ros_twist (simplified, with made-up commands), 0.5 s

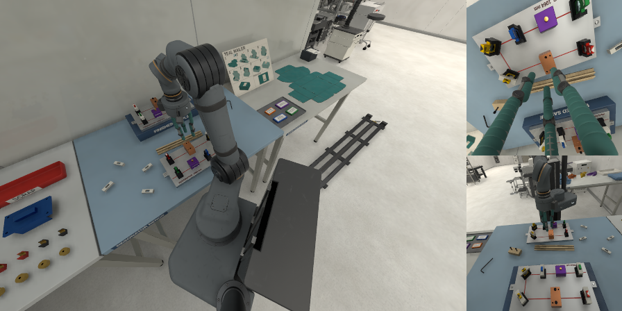R 369 -295 121, 1 0 -100, 14 99 0, 41. Base. Camera -33 101 664, 22 -54 -81, -93 -38 0

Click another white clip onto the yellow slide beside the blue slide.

twist: {linear: {x: 0.156, y: 0.230, z: -0.014}, angular: {x: 0.01, y: 0.00, z: -1.01}}
gripper: {position: 0.041}
cmd_vel: {linear: {x: 0.000, y: 0.000}, angular: {z: 0.000}}
